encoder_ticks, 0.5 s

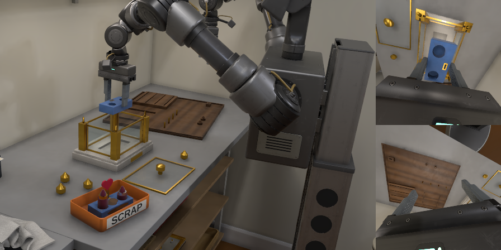R joints 156 41 -119 128 -75 48 143, 366 -286 1082, 0 1 -100, -46 89 0, 110. L joints 129 2 -126 82 -61 42 67, 567 80 983, 1 0 -100, 98 -21 0, 53. Torso joints 604. Base. Camera 40 1338 1423, 21 -91 -35, -96 -25 8
3821,2514,691,3504,1196,2592,3678,110,3511,2073,611,2987,1355,2528,2809,53,604,0,0,2048

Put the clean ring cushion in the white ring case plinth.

3821,2513,692,3504,1196,2592,3679,110,3509,2083,613,2998,1355,2519,2813,47,604,0,0,2048
